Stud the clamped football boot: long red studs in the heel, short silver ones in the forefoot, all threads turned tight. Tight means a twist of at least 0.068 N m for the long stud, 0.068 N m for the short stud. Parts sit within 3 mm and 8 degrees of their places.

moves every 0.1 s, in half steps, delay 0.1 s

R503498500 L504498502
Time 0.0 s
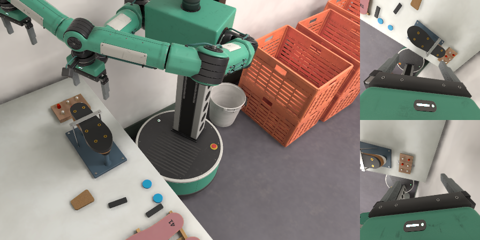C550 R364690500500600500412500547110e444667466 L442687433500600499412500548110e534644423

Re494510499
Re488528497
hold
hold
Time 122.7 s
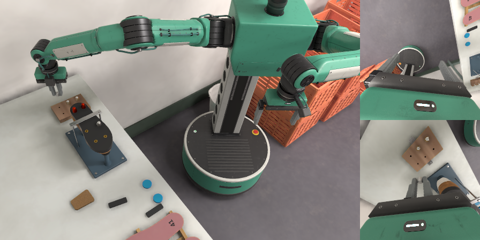C550 R392738476500600499599500515016e479651470 L591687407501600500400501497110e676644446

R563448428500452500500
R568468421500450500500
R571484419500450500500
R572494417499452498500
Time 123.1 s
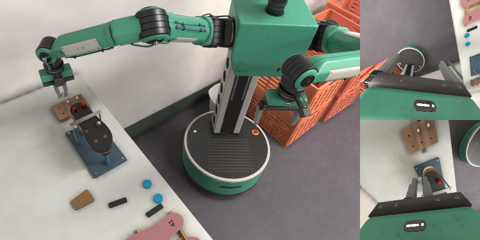C550 R405726461499600500587501550016e493640464 L591687407501600500400500497110e676644446

R572496417500452500500
R571498419500452500500
R569504423499452498500
R561510432499452498500
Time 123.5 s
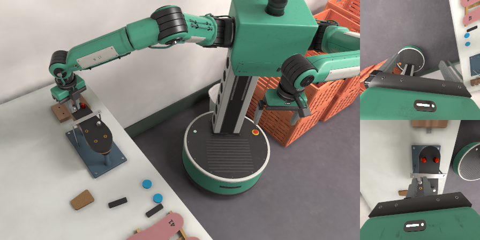C550 R420726442500600500562500578016e505636458 L591687407501600500400501497110e675644446

R541518455500462500500
R522522480500474500500
R508514494497486500500
R503502500
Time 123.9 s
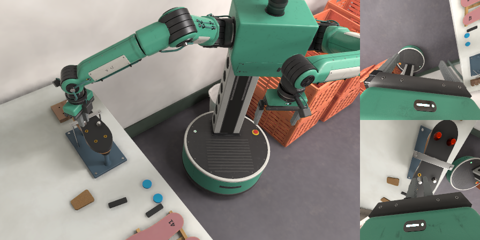C550 R430730431500600500537500593016e510635456 L591687407500600500400500497110e675644446

R502496503500500500500
hold
R503498500
R503508500
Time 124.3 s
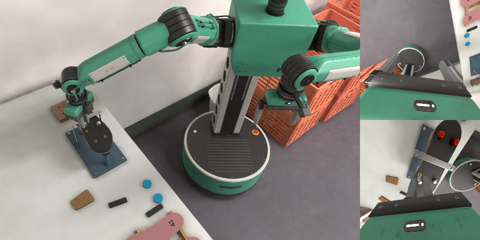C550 R430730431500600500535500594016e510635456 L591687407500600499400500497110e675644446

R504518502
R502524503
R502522503
R504518502
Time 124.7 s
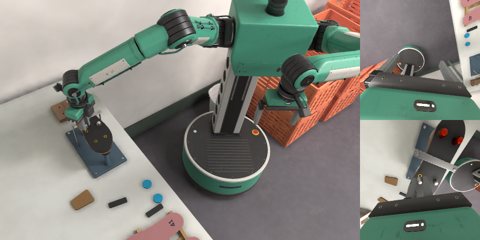C550 R430734430500600500535500594016e509637455 L591687407500600500400500497110e675644446

R504514502
R502510503
R501506502
hold
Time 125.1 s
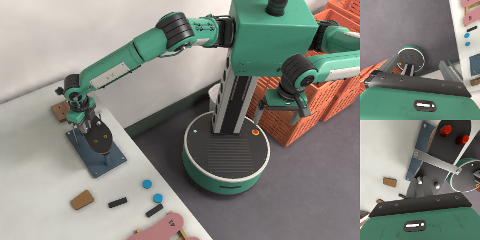C550 R430738430500600500535500594017e508639454 L591687407500600500400500497110e675644446

hold
hold
R502500503501526502500
R501500504501554502500
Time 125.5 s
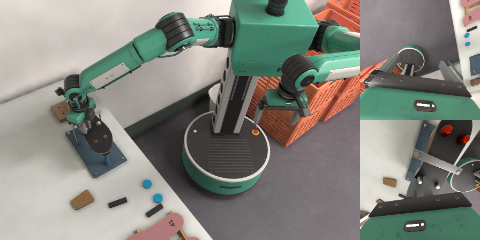C550 R430739430500600500538500593016e508639454 L591687407500600500400500497110e675644446

R502500503500580500500
R501500504500600500500
R501500504500610500500
R502500506500612500500
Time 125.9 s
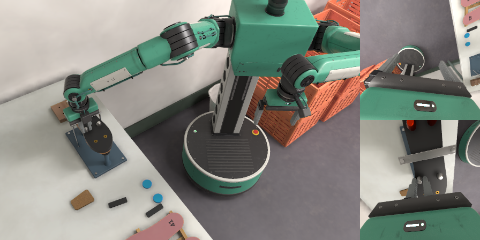C550 R430739430500600499586500551016e512644450 L591687407501600500400500497110e675644446

R504500505502612499500
R504500505502612499500
R504500505502610499500
R504500505502612499500
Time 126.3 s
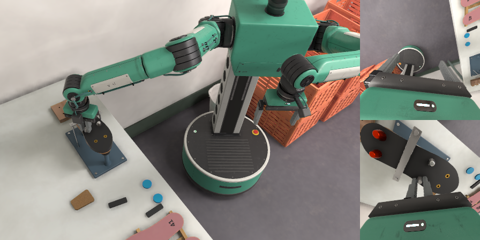C550 R430739430500600499596500471016e516651444 L591687407501600500400501497110e675644446

R504500505502612499500
R505500506502612499500
R505500506502610499500
R507500505502610499500e506530488
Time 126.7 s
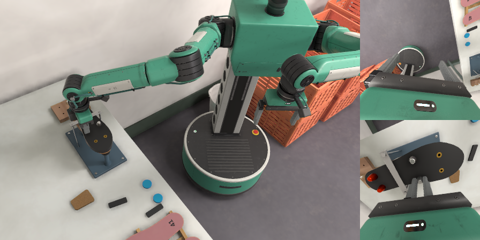C550 R430739430500600499542499409016e519658441 L591687407501600500400501497110e675644446

R507500505502612499500
R505500503502612499500
R505500503502612499500
R505500503500610497500
